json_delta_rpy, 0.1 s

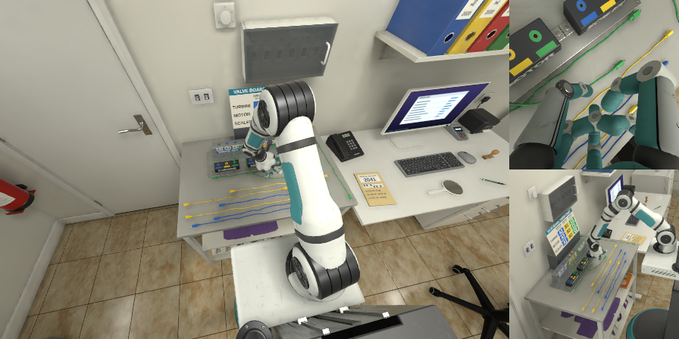R 572 -37 930, 7 -45 -89, -100 -3 -7, 27, tips 0 -17 146, 26 -8 108, 16 21 108, -12 17 146, 20 7 93. Base. Camera 15 173 1732, 58 -12 -81, -20 -98 0

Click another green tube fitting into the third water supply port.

{"arm": {"position": {"x": -1.3, "y": -6.6, "z": -1.9}, "rotation": {"roll": -2.4, "pitch": 1.7, "yaw": 2.2}}}
